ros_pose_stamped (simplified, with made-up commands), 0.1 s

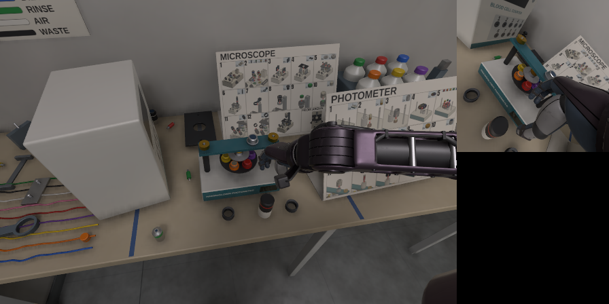R 406 -184 143, 0 1 -100, 97 23 0, 48, tips 13 9 105, 20 70 106, 5 70 105, -9 34 56, -18 33 50. Base. Head -12 48. Camera 127 -19 564, 66 -14 -74, -21 -98 0
pose: {position: {x: 0.4063, y: -0.1835, z: 0.1434}, orientation: {x: -0.619, y: -0.785, z: -0.003, w: 0.001}}
gripper: {position: 0.0480}
thumb: {thumb_x: 0.0127, thumb_y: 0.0092, thumb_z: 0.1046}
index: {index_x: 0.0204, index_y: 0.0698, index_z: 0.1056}
middle: {middle_x: 0.0055, middle_y: 0.0698, middle_z: 0.1054}
ring: {ring_x: -0.0085, ring_y: 0.0338, ring_z: 0.0556}
little: {little_x: -0.0181, little_y: 0.0329, little_z: 0.0498}
base: {forward: 0.0000, left: 0.0000, turn_left: 0.000}
head: {pan: -0.208, tilt: 0.837}

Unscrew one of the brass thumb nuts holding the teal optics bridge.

pose: {position: {x: 0.4210, y: -0.1887, z: 0.1590}, orientation: {x: -0.725, y: -0.688, z: 0.000, w: -0.001}}
thumb: {thumb_x: 0.0127, thumb_y: 0.0095, thumb_z: 0.1046}
middle: {middle_x: 0.0054, middle_y: 0.0700, middle_z: 0.1054}
ring: {ring_x: -0.0085, ring_y: 0.0340, ring_z: 0.0553}
little: {little_x: -0.0179, little_y: 0.0329, little_z: 0.0498}
base: {forward: 0.0002, left: 0.0002, turn_left: 0.000}
